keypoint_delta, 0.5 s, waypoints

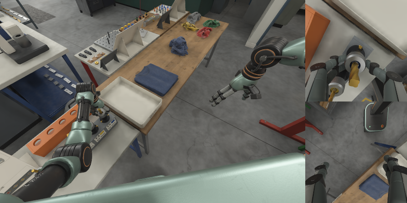R 337 456 327, 0 100 0, -99 0 -16, 126, tips 0 -75 146, 12 74 147, -12 74 147. L -323 706 401, -1 100 0, 100 1 -6, 41, tips 0 28 145, 12 -29 146, -12 -30 146. Base. Camera 875, 0 82 57, 100 0 0

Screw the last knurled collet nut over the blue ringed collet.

R499500500501500501501500501i500500500m500500500 L498502499460499462547500539t500479493i500518495m500519495 B500500500
